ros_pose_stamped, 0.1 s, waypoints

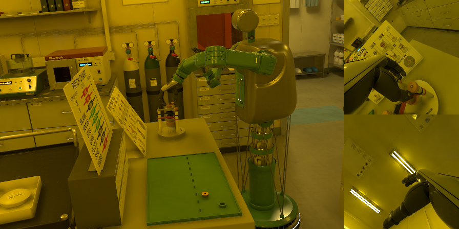R 376 -251 348, 93 0 36, -36 0 93, 96, tips 15 -12 123, 21 106 124, 4 106 125. L 543 97 171, -1 0 -100, -100 8 1, 41, tips 14 -16 125, 24 -72 125, 6 -72 125. Base. Camera 594 1918 702, -3 -95 -31, -100 6 -8
right_pose: {position: {x: 0.3761, y: -0.2509, z: 0.3476}, orientation: {x: 0.398, y: 0.399, z: 0.584, w: 0.584}}
right_gripper: {position: 0.0960}
right_thumb: {thumb_x: 0.0150, thumb_y: -0.0121, thumb_z: 0.1231}
right_index: {index_x: 0.0212, index_y: 0.1057, index_z: 0.1242}
right_middle: {middle_x: 0.0040, middle_y: 0.1064, middle_z: 0.1253}
left_pose: {position: {x: 0.5431, y: 0.0975, z: 0.1708}, orientation: {x: 0.677, y: -0.736, z: -0.001, w: 0.003}}
left_gripper: {position: 0.0411}
left_thumb: {thumb_x: 0.0135, thumb_y: -0.0156, thumb_z: 0.1249}
left_index: {index_x: 0.0236, index_y: -0.0717, index_z: 0.1253}
left_middle: {middle_x: 0.0064, middle_y: -0.0717, middle_z: 0.1249}
base: {forward: 0.0000, left: 0.0000, turn_left: 0.000}

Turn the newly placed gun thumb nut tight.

right_pose: {position: {x: 0.3760, y: -0.2511, z: 0.3472}, orientation: {x: 0.399, y: 0.398, z: 0.584, w: 0.585}}
right_thumb: {thumb_x: 0.0150, thumb_y: -0.0120, thumb_z: 0.1231}
right_index: {index_x: 0.0212, index_y: 0.1056, index_z: 0.1243}
right_middle: {middle_x: 0.0040, middle_y: 0.1063, middle_z: 0.1253}
left_pose: {position: {x: 0.5551, y: 0.0924, z: 0.1708}, orientation: {x: 0.677, y: -0.736, z: 0.001, w: -0.001}}
left_gripper: {position: 0.0243}
left_thumb: {thumb_x: 0.0135, thumb_y: -0.0223, thumb_z: 0.1240}
left_index: {index_x: 0.0236, index_y: -0.0708, index_z: 0.1253}
left_middle: {middle_x: 0.0063, middle_y: -0.0718, middle_z: 0.1248}
base: {forward: -0.0005, left: -0.0004, turn_left: -0.001}
